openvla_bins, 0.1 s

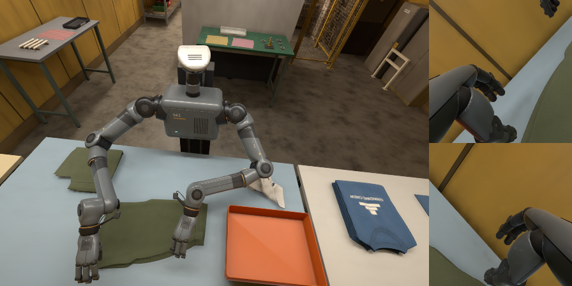R -437 460 720, -10 88 47, 21 48 -85, 54, tips 17 11 124, 27 82 125, 6 82 125, -16 82 121. L -140 415 793, -10 88 47, 27 -43 86, 55, tips 17 -11 124, 27 -82 124, 6 -83 124, -16 -83 121. Base. Camera 959, 8 -67 -74

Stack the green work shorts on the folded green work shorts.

132 125 128 132 118 121 145 128 128 128 128 128 128 128 128 128 128 128 128 124 121 130 131 138 135 147 128 128 128 128 128 128 128 128 128 128 128 128 128 128 128
